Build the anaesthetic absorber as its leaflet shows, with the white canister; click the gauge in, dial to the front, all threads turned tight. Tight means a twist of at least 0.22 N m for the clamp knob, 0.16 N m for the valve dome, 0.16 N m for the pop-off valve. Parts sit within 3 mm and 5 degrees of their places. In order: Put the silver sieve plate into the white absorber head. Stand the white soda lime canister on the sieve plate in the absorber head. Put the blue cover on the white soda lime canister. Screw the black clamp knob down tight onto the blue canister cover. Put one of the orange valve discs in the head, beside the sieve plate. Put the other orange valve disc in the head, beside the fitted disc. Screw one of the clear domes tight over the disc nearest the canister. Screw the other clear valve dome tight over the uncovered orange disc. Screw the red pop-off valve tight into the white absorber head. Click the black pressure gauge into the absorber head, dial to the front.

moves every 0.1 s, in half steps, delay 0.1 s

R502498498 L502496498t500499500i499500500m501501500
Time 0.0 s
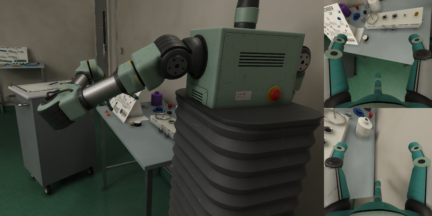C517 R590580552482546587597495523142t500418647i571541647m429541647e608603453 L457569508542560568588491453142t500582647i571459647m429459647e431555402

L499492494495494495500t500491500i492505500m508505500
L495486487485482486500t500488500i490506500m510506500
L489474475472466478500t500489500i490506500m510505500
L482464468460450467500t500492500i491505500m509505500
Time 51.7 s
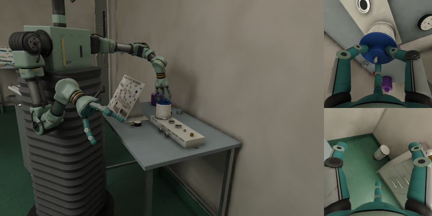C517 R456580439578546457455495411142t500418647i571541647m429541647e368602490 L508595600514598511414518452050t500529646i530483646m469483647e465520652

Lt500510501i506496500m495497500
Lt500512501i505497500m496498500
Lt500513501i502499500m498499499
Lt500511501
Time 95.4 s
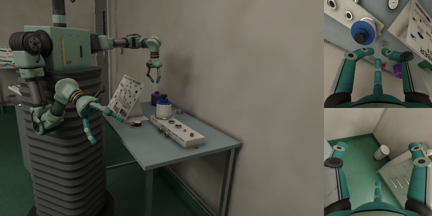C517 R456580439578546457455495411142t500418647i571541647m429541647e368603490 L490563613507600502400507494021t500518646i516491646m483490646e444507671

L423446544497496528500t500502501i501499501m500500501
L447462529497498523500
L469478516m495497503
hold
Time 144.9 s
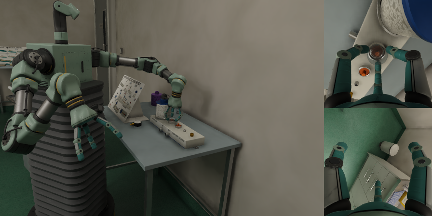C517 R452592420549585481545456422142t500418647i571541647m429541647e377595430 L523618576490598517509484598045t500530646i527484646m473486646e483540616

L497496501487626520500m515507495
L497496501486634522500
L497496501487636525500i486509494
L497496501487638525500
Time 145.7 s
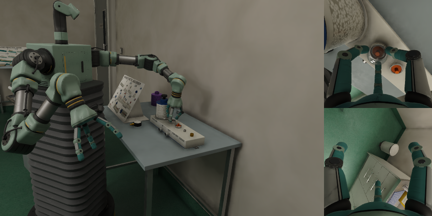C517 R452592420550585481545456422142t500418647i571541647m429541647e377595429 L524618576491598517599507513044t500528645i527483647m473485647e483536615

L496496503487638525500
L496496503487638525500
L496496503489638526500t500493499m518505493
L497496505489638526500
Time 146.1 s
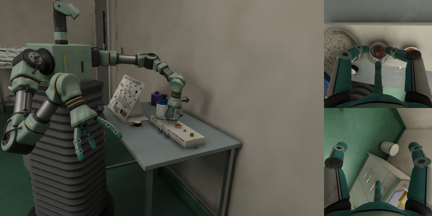C517 R452592420549585481545456422142t500418647i571541647m429541647e377595429 L523618576491598516579517441044t500528644i527484647m473485647e483534615

L498498504489638526500
L500498504489638526500
L500498504489638526500
L500498504487638525500i487508494
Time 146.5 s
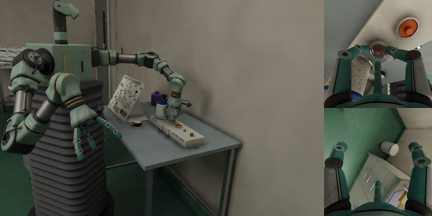C517 R452592420550585481545456422142t500418647i571541647m429541647e377595429 L523618576491598516514517402044t500529645i527485646m473484647e483532614

L500500504487638525500
L500500504488638523500
L498500504490638524500i488507497
L499500502490638524500
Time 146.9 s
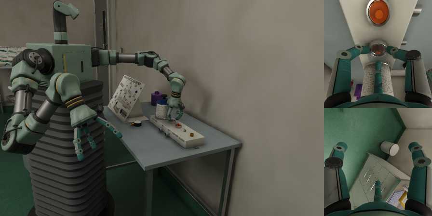C517 R452592420550585481545456422142t500418647i571541647m429541647e377595430 L523618576491598516434506425044t500530646i526486644m473485647e484530613

L499500502489638526500
L499500502489638526500
L498500504488632523500t500489497i489505498m518504493
L498500504491596518500
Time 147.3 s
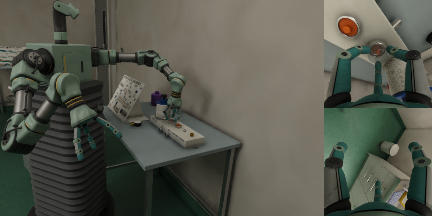C517 R452592420550585481545456422142t500418647i571541647m429541647e377595430 L523618576491598516401492492044t500531647i526487644m473486647e484529612

L498500504496556512500
hold
hold
hold
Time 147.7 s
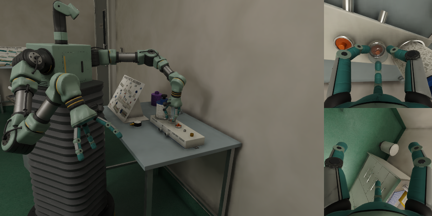C517 R452592420550585481545456422142t500418647i571541647m429541647e377595430 L523618576491598516404487525044t500531647i527487644m474486646e484529612

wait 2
L499500502502498501500t500494498i494502499m508502498
L499500502502496501500t500501500i499500500m500501500
Lt500502500i501499500m499499500
L497500501503488499500t500502500i502498500m498498500
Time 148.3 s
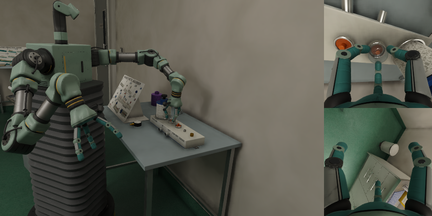C517 R452592420550585481545456422142t500418647i571541647m429541647e377595430 L523618576491598516404487525046t500533647i528487644m473486646e484529612

L496500503506454492500t500503500i503498500m497498500
L496498503510416485500t500503500i503498500m497498500
L497498501512384481500t500503500m497498500
L497496501514370478500t500502499i500498501
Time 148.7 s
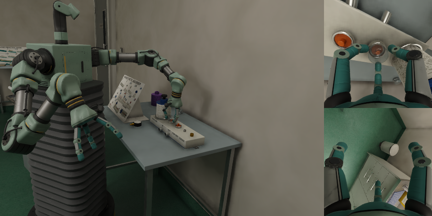C517 R452592420550585481545456422142t500418647i571541647m429541647e377595429 L523618576490598517400491497053t500536648i531485645m470484646e484529612

L497496501514364478500
L497496501515364476500t500500499i500498501m499499500
L497498501513362475500i500499501
L497498501513362475500
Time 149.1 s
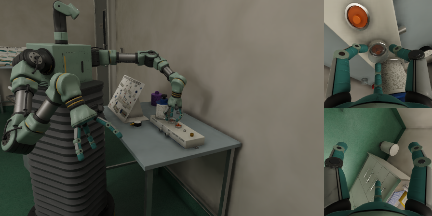C517 R452592420550585481545456422142t500418647i571541647m429541647e377595429 L523618576490598517428505431056t500537647i531483646m469482646e484531612

L497498501513362475500
L497498501514362478500
L497496501514362478500
L499498502515362476500
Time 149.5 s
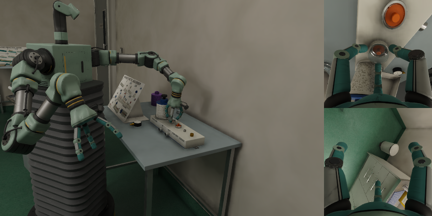C517 R452592420550585481545456422142t500418647i571541647m429541647e377595429 L523618576490598517487515402057t500537646i531482646m469482646e484532613

L497498501515364476500
L497498501515364476500
L497496501515364476500
L497496501513362475500
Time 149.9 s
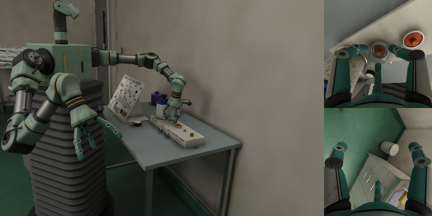C517 R452592420550585481545456422142t500418647i571541647m429541647e377595429 L523618576490598517559520422057t500537646i531482646m469482646e484534614

L497498501513362475500
L497498501513362475500
L497498501515362476500
L497496501514362478500
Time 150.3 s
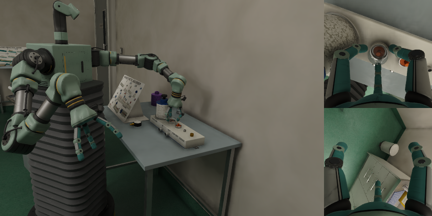C517 R452592420550585481545456422142t500418647i571541647m429541647e377595429 L523618576490598516599511496057t500537646i531482646m469482646e483536615

L497496501514362478500
L497498501514362478500
L497498501515362476500
L497498501515362476500
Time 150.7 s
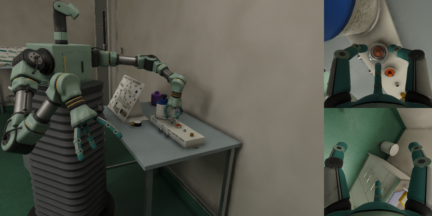C517 R452592420550585481545456422142t500418647i571541647m429541647e377595429 L523618576490598517581499558057t500537646i531482646m469482646e483538616

L497498501515364476500
L497498501514370478500t500496500i497501500m503502500
L497496501509406482500i496502500m504502500
Lt500495500m504502500
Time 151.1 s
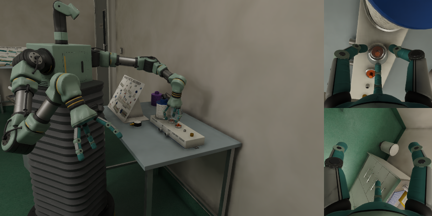C517 R452592420550585481545456422142t500418647i571541647m429541647e377595429 L523618576490598517511484598054t500535646i530483646m470483646e483541616

L497496501502480496500t500495500i497502500m504502500
L497498501500496500500t500496500i499500500m504502500
L500498500500502500500t500495500i501499500m500501500
L498498499499510502500t500497499i495502499m505503498
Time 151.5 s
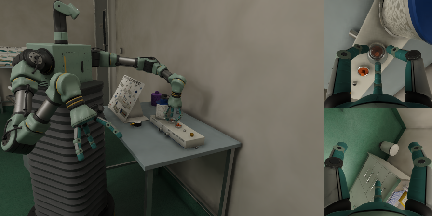C517 R452592420550585481545456422142t500418647i571541647m429541647e377595429 L523618576490598517496483598047t500531647i528484646m473484647e482541616

L497498501496542507500t500493497i489506496m510506496
L497498501491578513500t500490496i484509494m515508494
L497498501488610519500i486508495
L497496501486626522500m514507495
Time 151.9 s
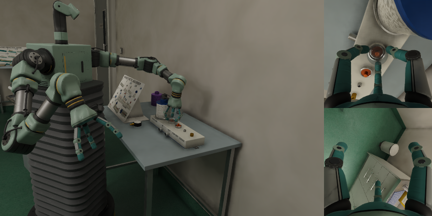C517 R452592420550585481545456422142t500418647i571541647m429541647e377595430 L523618576490598517514485598045t500530646i527484646m473485646e483541616

L497496501486634522500
L497496501485636524500
L497498501487638525500i486509494
L497498501487638525500
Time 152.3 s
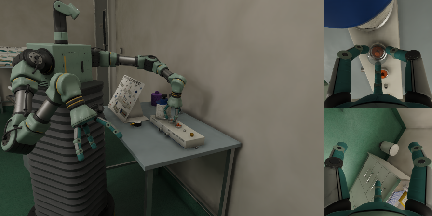C517 R452592420550585481545456422142t500418647i571541647m429541647e377595429 L523618576491598516582498558044t500528645i527484647m473485646e483537616

L497498501487638525500
L497496501487638525500t500493498i486510494m515506495
L495496502487638525500
L496496503487638525500
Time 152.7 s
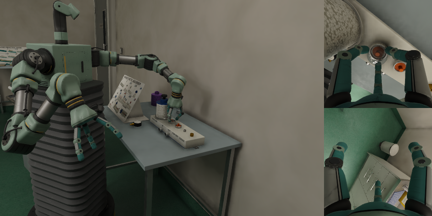C517 R452592420550585481545456422142t500418647i571541647m429541647e377595429 L524618576491598517598511486044t500528645i527483647m473485646e483535615

L496496503487638525500m517506494
L496496503489638526500
L496496503489638526500
L498498504489638526500
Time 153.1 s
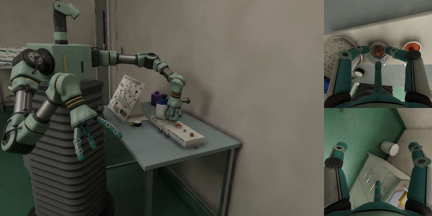C517 R452592420550585481545456422142t500418647i571541647m429541647e377595429 L523618576491598516567518428044t500528645i526484647m473485647e483534615

L497498505489638526500
L497498505489638526500
L499500506487638525500i488510494m517505493
L500500504487638525500
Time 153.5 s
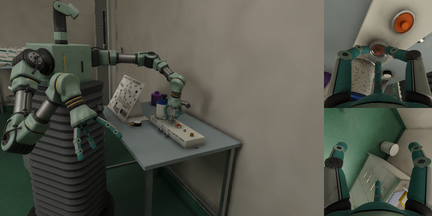C517 R452592420550585481545456422142t500418647i571541647m429541647e377595429 L523618576491598516496516401044t500529645i526484646m473485647e484532614

L500500504487638525500
L498500504489638526500i489507496m517504493
L499500502490638524500
L499500502490638524500
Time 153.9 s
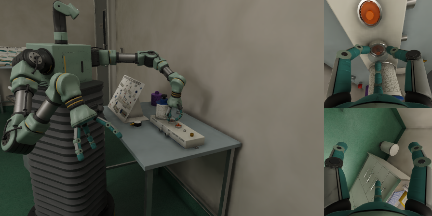C517 R452592420550585481545456422142t500418647i571541647m429541647e377595430 L523618576491598516421503438044t500530646i526486644m473485647e484530613

L499500502487638525500
L499498502488632523500t500489497i489505498m516503494
L499500502493596519500
L496500503496556512500
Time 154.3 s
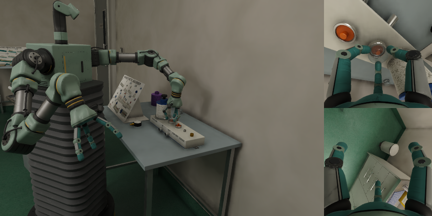C517 R452592420550585481545456422142t500418647i571541647m429541647e377595430 L523618576491598516400491499044t500531647i526487643m474486646e484529612

hold
L499500502
hold
hold
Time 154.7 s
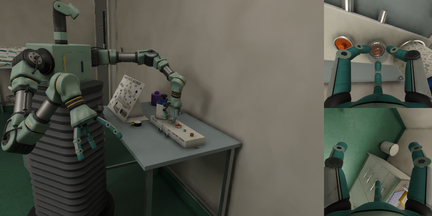C517 R452592420550585481545456422142t500418647i571541647m429541647e377595430 L523618576491598516404487524044t500531647i527487644m474485646e484529612

Li488503498m514504495
Lt500494498i494502499m507502498
L499500502502498501500t500500499i499500500m501500500
L497500501502496501500t500502500i501499500m499499500
Lt500502500i502498500m498498500
L496500503505472496500t500503500i503498500m497498500
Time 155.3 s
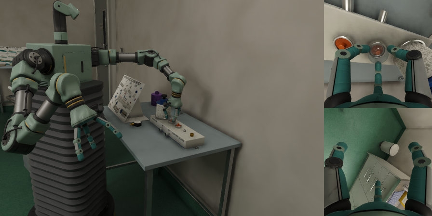C517 R452592420550585481545456422142t500418647i571541647m429541647e377595430 L523618576490598516404487523048t500534647i529487644m473485646e484529612

L496498503508434489500
L497496501512396481500m498499500
L497496501513374480500t500502500i500499501m498499500
L497496501514364478500t500501500i500498502
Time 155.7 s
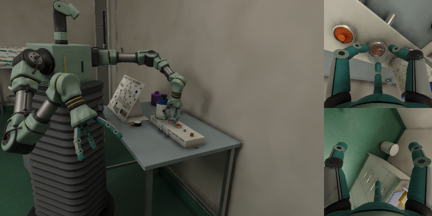C517 R452592420550585481545456422142t500418647i571541647m429541647e377595429 L523618576490598517401492487053t500536647i531485644m470483646e484529612

L497498501515362476500i500498502m499499501
L497498501515362476500i500498501
L497498501513362475500
L497498501513360475500
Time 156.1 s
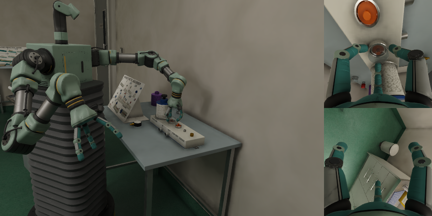C517 R452592420549585481545456422142t500418647i571541647m429541647e377595429 L523618576490598517437507422056t500537647i531483646m469482647e484531612

L497498501515360476500i501499501
L497496501515360476500
L499496502515360476500
L499496502515360476500m499500500
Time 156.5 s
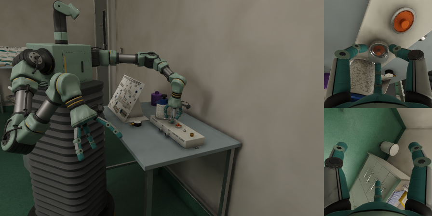C517 R452592420550585481545456422142t500418647i571541647m429541647e377595429 L523618576490598517510518402057t500537647i532482647m469482647e484532613

L497498501515360476500
L497498501515362476500
L497498501515362476500
L497498501515362476500
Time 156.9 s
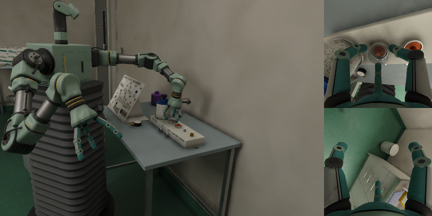C517 R452592420550585481545456422142t500418647i571541647m429541647e377595429 L523618576489598517583518447057t500537647i532482647m468482647e483534614

L497498501516360474500
L497498501516360474500
L497496501513360475500
L497496501513362475500
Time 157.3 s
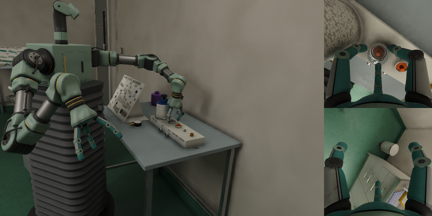C517 R452592420550585481545456422142t500418647i571541647m429541647e377595429 L523619576490598517598506521057t500537647i532482647m468482647e483536615

L497496501513360475500
L497498501515360476500
L497498501515360476500
L497498501515360476500
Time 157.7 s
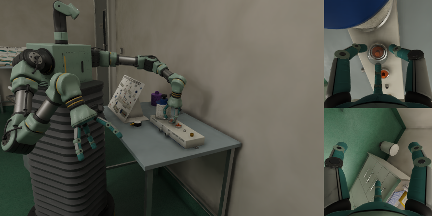C517 R452592420550585481545456422142t500418647i571541647m429541647e377595429 L523618576490598517564493577057t500537647i532482647m468482647e483538616

L497498501515362476500
L497496501515362476500
L497498501513362475500
L497498501510384480500t500494500i495503500m505502500
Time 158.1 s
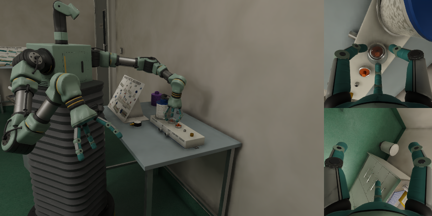C517 R452592420550585481545456422142t500418647i571541647m429541647e377595429 L523618576490598517482481597057t500537647i532482647m468482647e482542616

L497498501506426488500
Lt500494500i495503500m505502500
Lt500494500i495503500m505503500
L498496499500500500500t500499500i499500500m505503500
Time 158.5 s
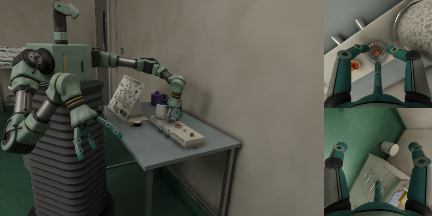C517 R452592420550585481545456422142t500418647i571541647m429541647e377595430 L523619576490598517452480585047t500531647i529484647m473484647e482543617

Lt500497499i496501499m503502499
L497498501498524504500t500492497i490505496m508505497
L497498501493560510500t500488495i485508494m513507494
L497496501490596515500t500487496i484509494m515508494
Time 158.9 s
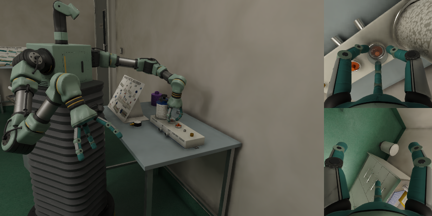C517 R452592420549585481545456422142t500418647i571541647m429541647e377595430 L523619576490598517457480588045t500530647i527484647m474485647e482543617

L497496501487620520500t500487496m515507494
L497496501486632522500t500488496
L498496499487636525500
L497496501487636525500i484510493
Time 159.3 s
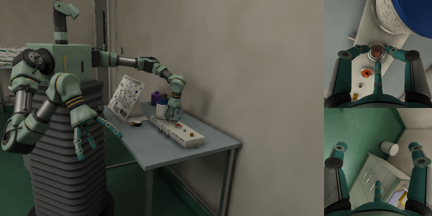C517 R452592420550585481545456422142t500418647i571541647m429541647e377595430 L523619576491598517530487595044t500529646i527484647m474485646e483540616

L497496501487638525500
L497496501487638525500
L497498501487638525500
L496498500487638525500
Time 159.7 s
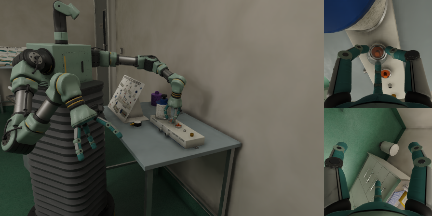C517 R452592420550585481545456422142t500418647i571541647m429541647e377595429 L524619576491598517587500549044t500528646i527484648m473485646e483537615

L495498502486638527500
L495498502486638527500t500491498i485512493m516506495
L495498502486638527500t500492498m517506494
L495498502489638526500
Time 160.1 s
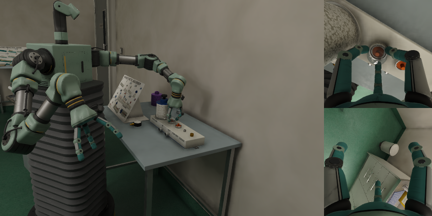C517 R452592420549585481545456422142t500418647i571541647m429541647e377595429 L524619576491598516596513475044t500527645i527483647m473485647e483535615

L495498504489638526500i484512492m518507493
L495498504489638526500
L497498505489638526500
L497498505489638526500i485511493m518506493
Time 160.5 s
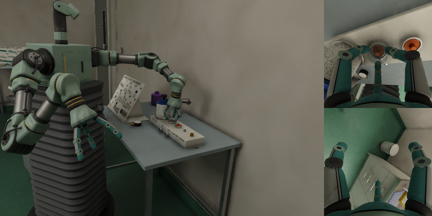C517 R452592420550585481545456422142t500418647i571541647m429541647e377595429 L523618576491598516558518420044t500527645i527484647m473484647e483534614

L497498505489638526500
L499500506489638526500
L499500506489638526500
L499500506489638526500
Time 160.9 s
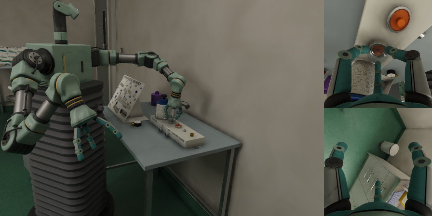C517 R452592420550585481545456422142t500418647i571541647m429541647e377595429 L523618576491598516485514402044t500528646i526485646m473484647e484532614

L500500504490638524500
L500500504490638524500t500490497i488510495m519503493
L498500504488638523500
L497500505491616522500i491512497m522500493
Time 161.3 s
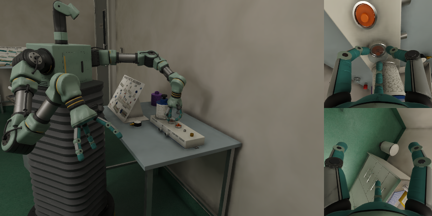C517 R452592420550585481545456422142t500418647i571541647m429541647e377595430 L523618576491598516416501446044t500530647i521481644m470489647e484530613

L498500504494578515500i494517496m523498492
Li497521496m521498493
L499500502
Lt499487496i498522497m517499495
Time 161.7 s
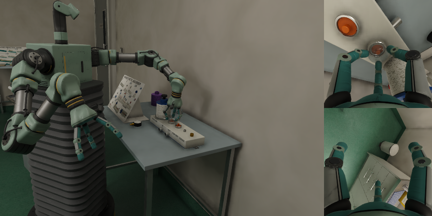C517 R452592421550585481545456422142t500418647i571541647m429541647e377595430 L523618577490598516403495475043t500532647i519478644m476486646e484530612

hold
Lt499489497i497514498m511500497
L496500498500500500500t500496499i499504500m504500499
Lt500501500i501500500m499500500
L496500498500498500500t500502500i503500500m498499500
Lt500503500i504500500m498499500
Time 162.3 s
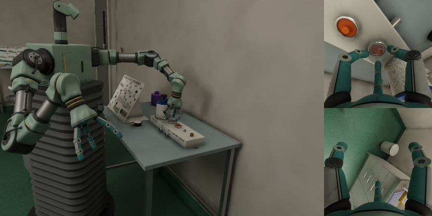C517 R452592420550585481545456422142t500418647i571541647m429541647e377595430 L523618576490598516403494476047t500534647i519476644m473485646e484530612

Lt500504500i505499500m497498500
Li504499500
Li502499500
Li504503501m498499500
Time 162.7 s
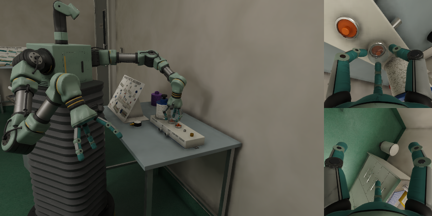C517 R452592420550585481545456422142t500418647i571541647m429541647e377595429 L523619576490598517403494476054t500537647i523475644m471483646e484530612

L498484504t500500499i506505502m498499500
L498462504t500499499i506505502
L503442504501494498500t500502499i508502501m496498500
L508430506501484494500
